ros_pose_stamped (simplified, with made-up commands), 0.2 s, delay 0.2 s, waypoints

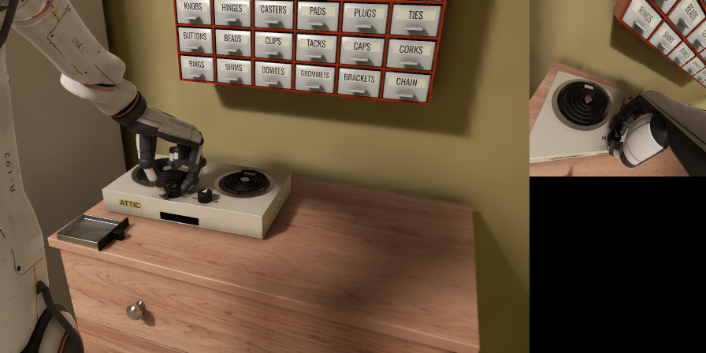R 499 349 81, 0 0 -100, 99 -10 0, 20, tips 21 47 176, 35 87 178, 9 89 177, -15 61 79, -31 59 72. Base. Camera 7 -363 505, 66 61 -43, 68 -74 0
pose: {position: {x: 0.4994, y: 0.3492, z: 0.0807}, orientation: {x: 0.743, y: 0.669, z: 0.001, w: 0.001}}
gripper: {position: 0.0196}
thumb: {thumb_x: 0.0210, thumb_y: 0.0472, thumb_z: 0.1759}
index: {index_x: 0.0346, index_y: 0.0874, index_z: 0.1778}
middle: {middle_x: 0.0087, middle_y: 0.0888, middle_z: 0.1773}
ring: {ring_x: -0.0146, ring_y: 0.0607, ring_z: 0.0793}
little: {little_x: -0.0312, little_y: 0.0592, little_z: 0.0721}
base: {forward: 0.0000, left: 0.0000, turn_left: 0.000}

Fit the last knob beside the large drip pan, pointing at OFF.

pose: {position: {x: 0.4990, y: 0.3495, z: 0.0824}, orientation: {x: 0.740, y: 0.672, z: 0.001, w: -0.001}}
gripper: {position: 0.0205}
thumb: {thumb_x: 0.0210, thumb_y: 0.0460, thumb_z: 0.1759}
index: {index_x: 0.0345, index_y: 0.0884, index_z: 0.1778}
middle: {middle_x: 0.0086, middle_y: 0.0900, middle_z: 0.1774}
ring: {ring_x: -0.0150, ring_y: 0.0613, ring_z: 0.0789}
little: {little_x: -0.0302, little_y: 0.0585, little_z: 0.0729}
base: {forward: -0.0002, left: -0.0005, turn_left: 0.000}
